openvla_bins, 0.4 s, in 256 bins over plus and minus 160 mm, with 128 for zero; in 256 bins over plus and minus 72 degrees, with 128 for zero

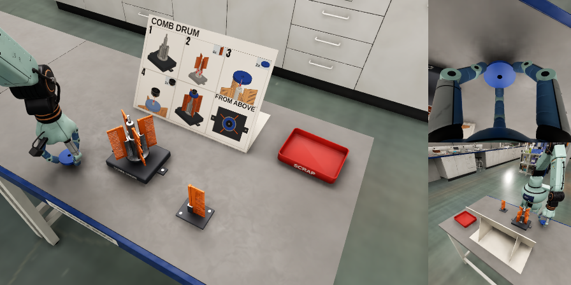R -406 36 883, -1 68 73, -78 -46 42, 51, tips 0 -33 146, 29 17 146, -30 17 146. Base. Camera 704, 1 -68 -73

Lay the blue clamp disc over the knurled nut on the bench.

128 125 125 128 128 128 105 128 117 130 141 135 131 115 135 131 128 128 128
